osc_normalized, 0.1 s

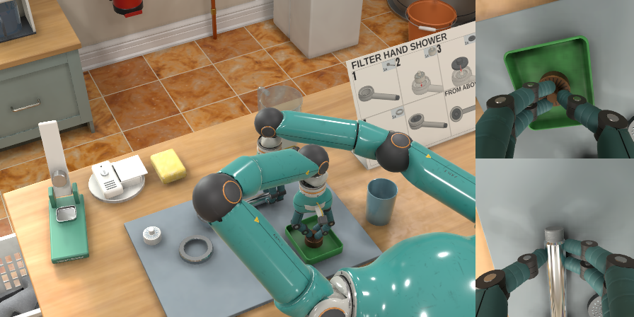R 515 189 35, 0 0 -100, -99 -11 0, 17, tips 0 -16 145, 12 18 146, -12 18 146. L 340 141 57, 0 -6 -100, 13 99 -6, 2, tips 0 11 145, 12 -7 146, -12 -10 147. Base. Camera -691 636 1351, 70 -21 -68, -31 -95 -2

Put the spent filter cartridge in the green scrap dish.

[0.000, 0.000, 0.000, 0.000, 0.000, 0.000, 0.96, 0.000, 0.000, 0.000, 0.000, 0.000, 0.000, 0.000, 0.000, 0.000, 0.000, 0.000, 0.000, 0.001, 0.000, 0.007, 1.00, 0.000, 0.012, 0.003, 0.000, -0.013, 0.004, 0.000, -0.009, 0.003, 0.000, 0.000, 0.000]
